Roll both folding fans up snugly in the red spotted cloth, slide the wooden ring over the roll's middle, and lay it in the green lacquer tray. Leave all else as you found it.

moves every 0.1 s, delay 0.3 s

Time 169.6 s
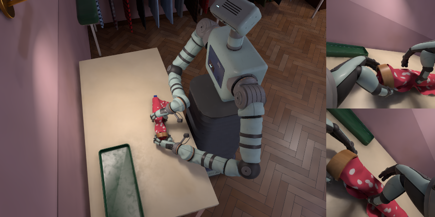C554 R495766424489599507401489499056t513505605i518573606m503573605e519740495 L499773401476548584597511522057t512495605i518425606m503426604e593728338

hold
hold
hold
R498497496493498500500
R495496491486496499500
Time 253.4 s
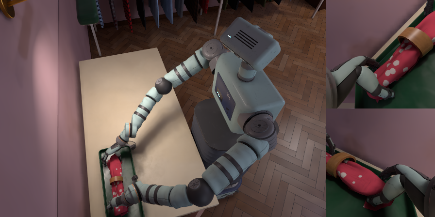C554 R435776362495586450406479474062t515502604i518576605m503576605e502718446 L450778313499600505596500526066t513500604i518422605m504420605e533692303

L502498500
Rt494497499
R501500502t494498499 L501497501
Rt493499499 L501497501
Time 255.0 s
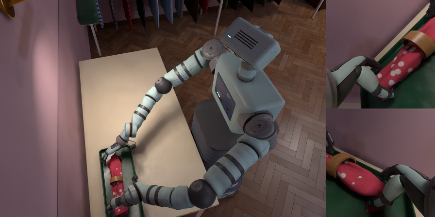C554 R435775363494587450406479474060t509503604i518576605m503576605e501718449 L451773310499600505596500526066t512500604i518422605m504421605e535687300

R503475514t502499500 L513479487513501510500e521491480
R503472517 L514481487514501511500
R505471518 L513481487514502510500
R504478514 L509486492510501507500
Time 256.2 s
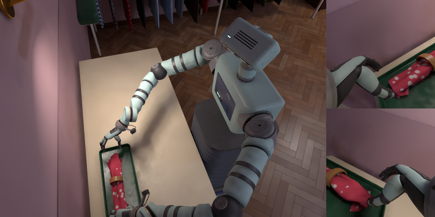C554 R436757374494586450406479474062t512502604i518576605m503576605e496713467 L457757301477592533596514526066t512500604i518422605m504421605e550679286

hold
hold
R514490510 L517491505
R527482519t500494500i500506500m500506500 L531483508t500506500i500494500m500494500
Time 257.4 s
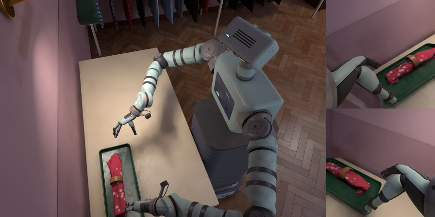C554 R455744388494586450406479475081t513489603i518589604m503589606e499712488 L475746306477592532595514526081t512510603i518411604m504411605e572678277

hold
L502500499
L501499500
L498498506
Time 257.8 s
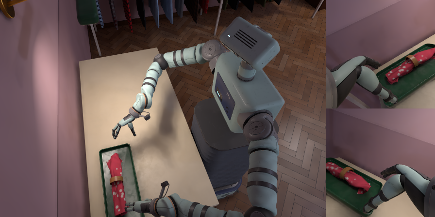C554 R453746386494586450406479474081t513489603i518589604m503589605e499713485 L476746306477592532596515526081t512510603i518411604m504411605e572678277

L494497512
L492496515
L492495516
L492495517
L492495517
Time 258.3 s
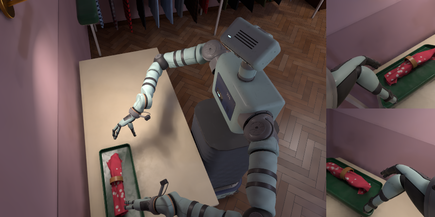C554 R453746385494587450406479474081t513489603i518589604m503589605e499713485 L474746309477592533596514526081t512510603i518411604m504411605e569679277

L492495517
L493496514
L496497509
hold
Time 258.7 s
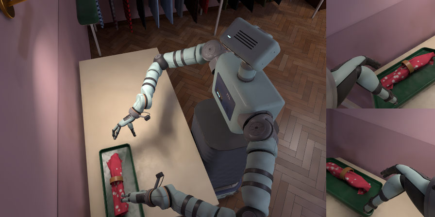C554 R453746386494586450406479474081t513489603i518589604m503589605e499713485 L470744316477592533596514526081t512510603i518411604m504411605e565681279

hold
hold
hold
hold
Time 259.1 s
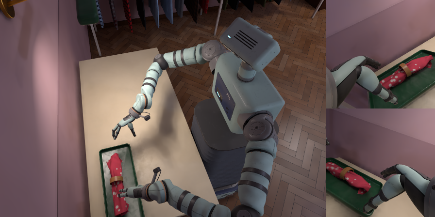C554 R453746385494586450406479474081t513489603i518589604m503589605e499713485 L468744319477592533596515526081t512510603i518411604m504411605e563682280

L500499500
hold
hold
L501498501
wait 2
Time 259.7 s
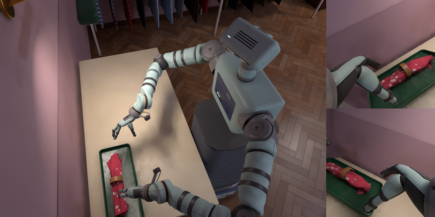C554 R453746385494586450406479474081t513489603i518589604m503589605e499713485 L468744319477592533596514526081t512510603i518411604m504411605e563682280

hold
hold
hold
hold
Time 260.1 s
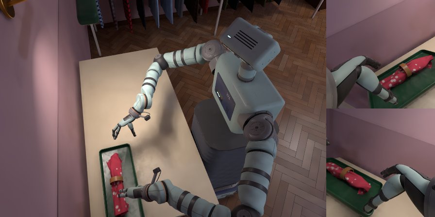C554 R453746385494586450406479474081t513489603i518589604m503589605e499713485 L468744319477592533596514526081t512510603i518411604m504411605e563682280

hold
hold
hold
hold
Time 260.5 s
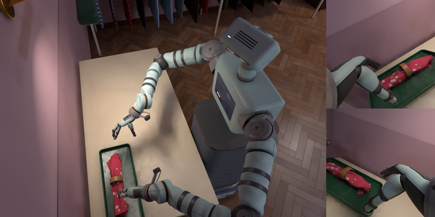C554 R453746385494586450406479474081t513489603i518589604m503589605e499713485 L468744319477592533596514526081t512510603i518411604m504411605e563682280

done
